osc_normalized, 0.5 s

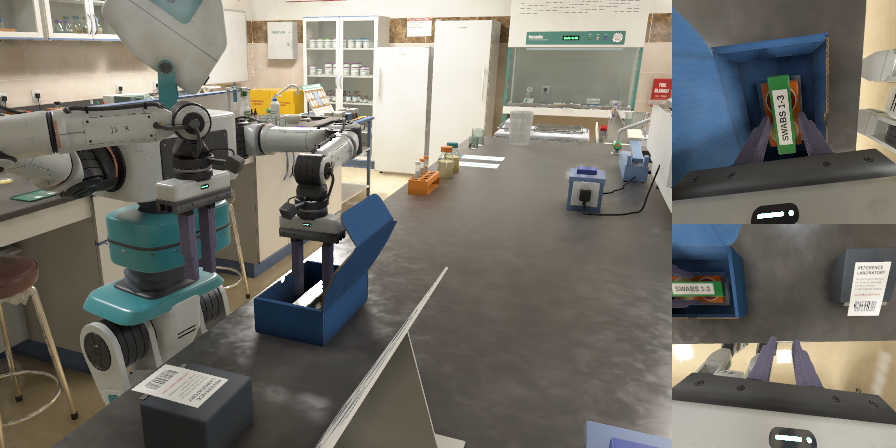R 387 -243 171, 0 0 -100, 0 -100 0, 30. L 455 4 55, 0 0 -100, -98 -18 0, 51. Base. Camera 1097 -916 544, -51 81 -29, 84 54 0

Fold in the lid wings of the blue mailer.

[0.478, 0.138, -0.033, -0.005, 0.000, 0.088, 1.00, 0.013, 0.390, 0.430, -0.001, -0.002, 0.900, 0.99, 0.000, 0.000, 0.000]
